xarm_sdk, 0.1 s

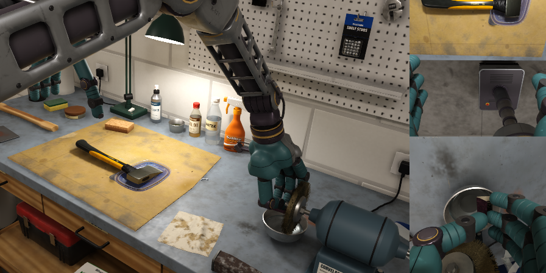R 908 -344 98, 21 -21 -95, 97 -9 23, 0, tips 0 3 221, 37 34 235, 0 26 233, -37 33 235. L 697 283 314, 0 0 -100, 0 -100 0, 202, tips 0 120 232, 37 -117 234, 0 -117 234, -37 -117 234. Camera -5 -649 755, 76 48 -44, 56 -83 6
right.set_servo_cartesian([907.9, -344.4, 98.1, 166.3, 10.7, 82.2])
right.set_gripper_position(0)
right.move_thumb(0.0, 3.4, 221.0)
right.move_index(36.8, 33.6, 234.6)
right.move_middle(0.0, 26.1, 233.1)
right.move_ring(-36.8, 33.5, 234.5)
left.set_servo_cartesian([697.0, 283.4, 314.3, 180.0, 0.1, 0.0])
left.set_gripper_position(850)
left.move_thumb(0.0, 119.6, 231.8)
left.move_index(36.8, -116.9, 234.5)
left.move_middle(0.0, -116.9, 234.5)
left.move_ring(-36.8, -116.9, 234.5)

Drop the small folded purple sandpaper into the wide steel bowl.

right.set_servo_cartesian([904.4, -358.7, 93.4, 166.2, 11.0, 82.0])
right.move_thumb(0.0, 10.7, 216.6)
right.move_index(36.9, 33.9, 234.7)
right.move_middle(0.0, 16.2, 230.0)
right.move_ring(-36.9, 33.4, 234.8)
left.set_servo_cartesian([697.1, 283.7, 314.2, 180.0, 0.0, 0.0])
